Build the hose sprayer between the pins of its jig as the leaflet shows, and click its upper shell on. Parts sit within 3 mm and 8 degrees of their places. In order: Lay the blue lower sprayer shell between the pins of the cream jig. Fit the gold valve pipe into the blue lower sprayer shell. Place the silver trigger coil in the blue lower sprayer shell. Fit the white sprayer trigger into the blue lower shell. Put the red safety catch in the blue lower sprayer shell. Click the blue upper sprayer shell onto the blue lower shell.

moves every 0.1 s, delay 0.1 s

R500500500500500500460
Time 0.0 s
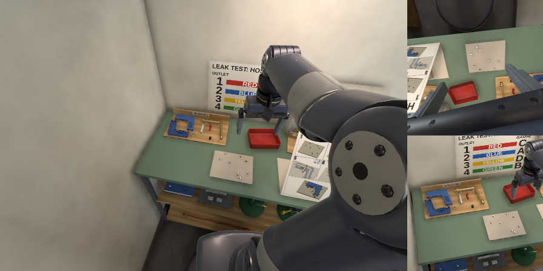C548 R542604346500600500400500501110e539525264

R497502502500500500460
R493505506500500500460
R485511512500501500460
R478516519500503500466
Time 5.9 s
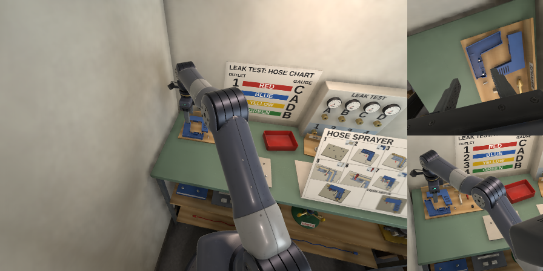C548 R481642407500600499519501598058e512566330

hold
hold
R502505499
R503513499
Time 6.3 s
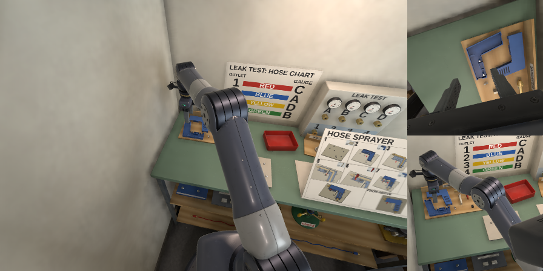C548 R481643407500600499519501598058e512566330

R505522499
R507529498
R507533498
R506531498
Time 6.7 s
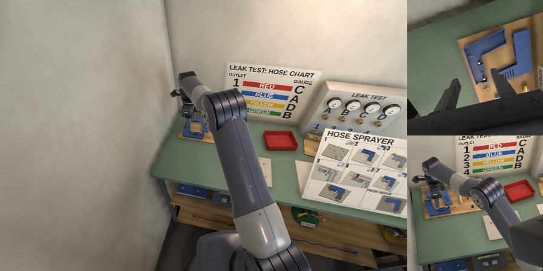C548 R483655406500600499519501598058e512569332

R505523498
R504514499
R502506499
hold
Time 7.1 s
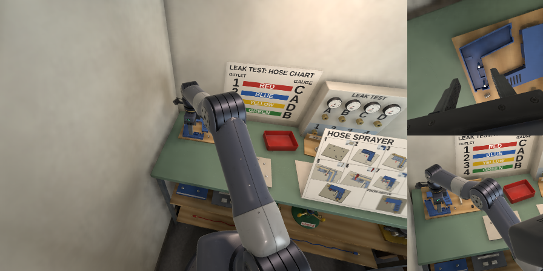C548 R484663406500600499519501598058e512571333

hold
hold
R501504500
R501510500
R501514500
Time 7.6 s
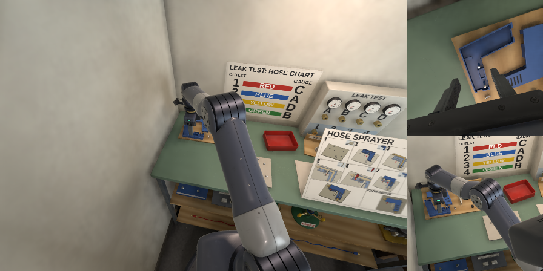C548 R484664406500600499519501598058e512572334

R501515499
R501516499
R501514499
R501509499
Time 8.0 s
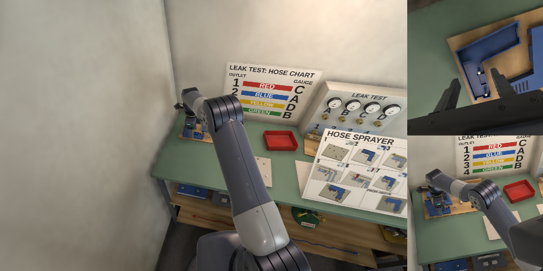C548 R484671406500600499519501598058e512575336

hold
hold
hold
R501499499500500500460
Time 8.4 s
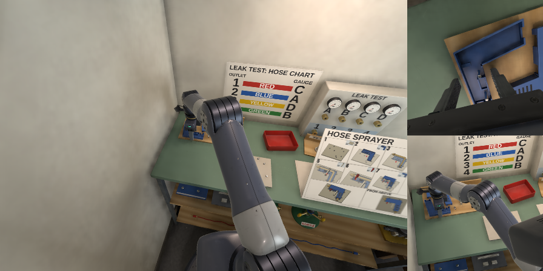C548 R484673406500600499519501598058e511576336

R501499499500500500460
R500499499500500500460
R500499499500500500460
R501499499500500500462
